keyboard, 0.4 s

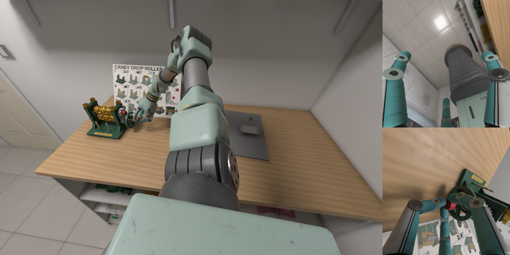R -274 504 615, -56 83 -7, -80 -52 29, 12, tips 0 -9 142, 16 4 146, -16 4 146. L -423 150 -23, 0 100 0, 18 0 98, 142, tips 0 82 147, 71 -41 147, -71 -41 147. Base. Head -80 42. Camera 583, 0 67 74, 100 0 0

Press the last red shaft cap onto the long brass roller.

R> f1 x12
